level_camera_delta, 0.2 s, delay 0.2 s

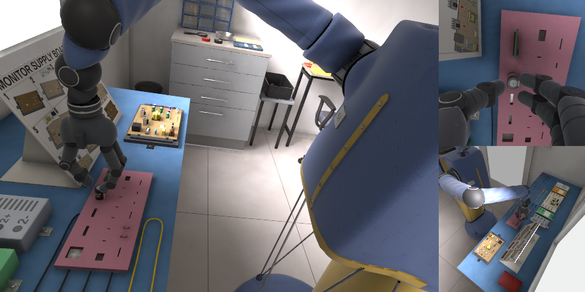R -213 461 501, 5 100 1, 100 -5 4, 19, tips 0 -21 176, 15 20 178, -15 20 178. Camera 531, 9 53 84, 99 -17 0

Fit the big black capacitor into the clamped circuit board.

R501502499500500500501t500500500i500500500m500500500
